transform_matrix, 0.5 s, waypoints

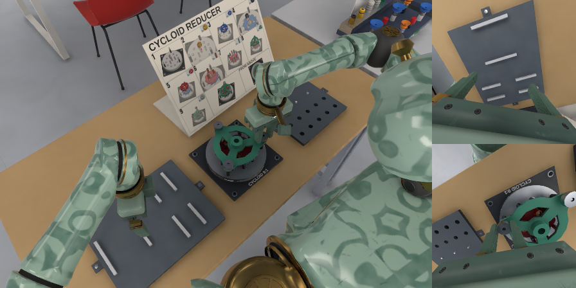R 421 -20 92, 0 0 -100, -1 100 0, 27. L 376 347 116, 1 0 -100, 96 -29 1, 110. Base. Camera 66 308 754, 50 -25 -83, -48 -88 -2
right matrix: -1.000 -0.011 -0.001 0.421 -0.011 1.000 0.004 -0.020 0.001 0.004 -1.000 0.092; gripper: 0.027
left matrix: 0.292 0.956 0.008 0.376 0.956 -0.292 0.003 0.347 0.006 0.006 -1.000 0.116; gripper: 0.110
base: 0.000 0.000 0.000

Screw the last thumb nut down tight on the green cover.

right matrix: -0.459 0.888 -0.004 0.423 0.888 0.459 0.001 -0.020 0.003 -0.003 -1.000 0.092; gripper: 0.021
left matrix: 0.294 0.956 0.006 0.377 0.956 -0.294 0.004 0.347 0.006 0.005 -1.000 0.116
